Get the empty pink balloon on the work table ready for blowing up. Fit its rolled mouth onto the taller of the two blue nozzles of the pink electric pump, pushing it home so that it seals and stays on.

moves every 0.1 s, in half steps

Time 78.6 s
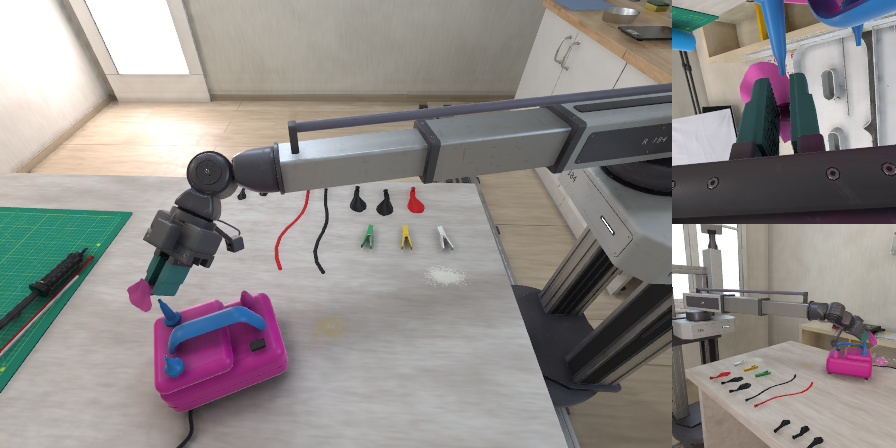C545 R426609323457558431585500447013e472581360

hold
hold
R500500500500502500500
R502500500
hold
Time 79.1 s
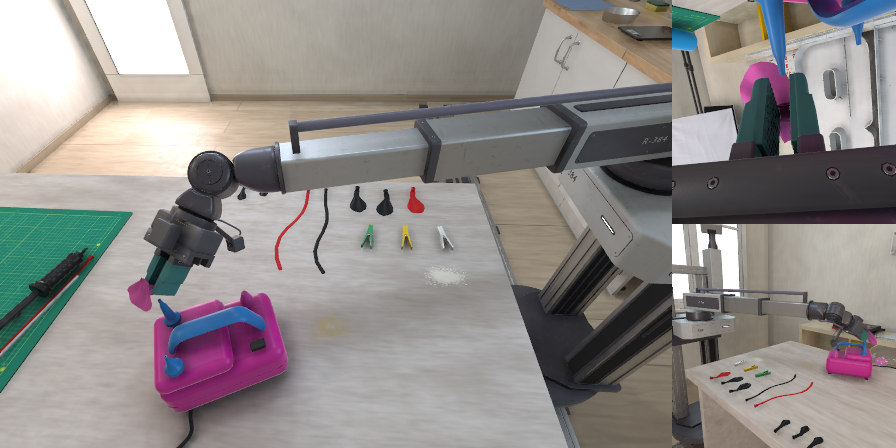C545 R427609323456558431584500446013e473580360

R502500500498500500500
hold
R500500500
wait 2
R500504500
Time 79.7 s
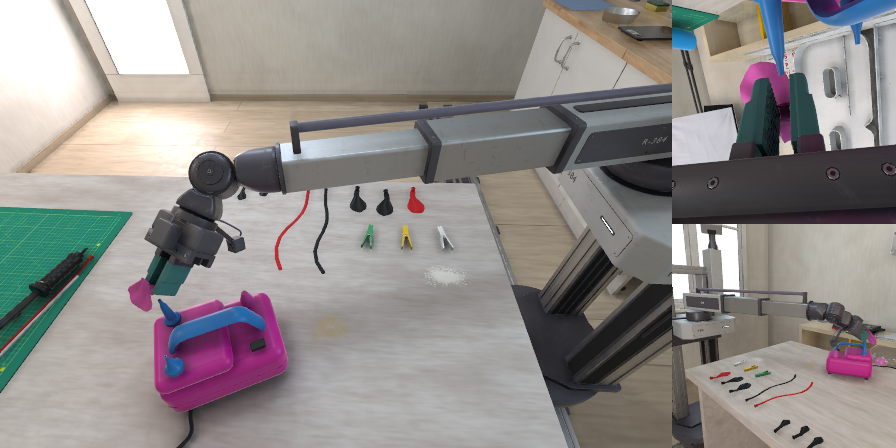C545 R427609323456557431584500446013e473581360

R500518500e500516498
R500534500e500532498
R500542500e500542498
R500538500e500538498
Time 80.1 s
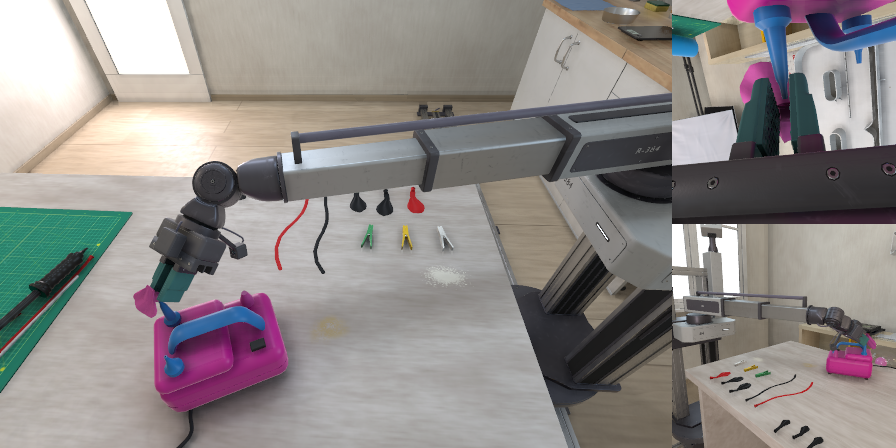C545 R427613323456557431584500446013e473586360

R500522500e500522498
hold
hold
R498502500500500500500
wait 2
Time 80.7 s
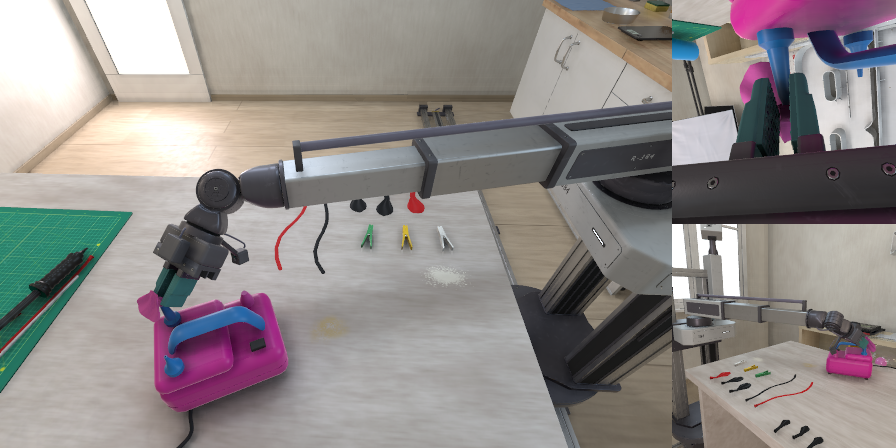C545 R427617323456556430584500446012e473589361

hold
hold
R500500500
hold
hold
hold
R500500500500500500524
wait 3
